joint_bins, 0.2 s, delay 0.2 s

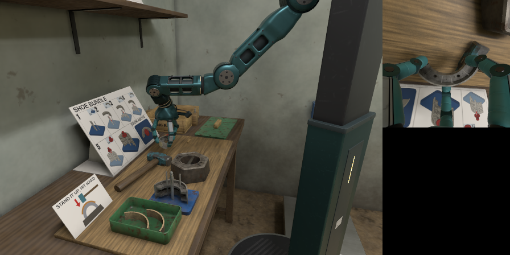R joints -49 37 53 -29 -107 -60, 421 332 88, -1 12 -99, -26 96 11, 66, tips 0 -46 152, 40 23 153, -28 16 157. Torso joints 781. Base. Camera -413 839 501, 74 -57 -35, -62 -79 -2

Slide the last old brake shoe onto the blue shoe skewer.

121 139 110 148 125 169 89 128 128 128 128 128 128 128 128 128 128 128 128 128
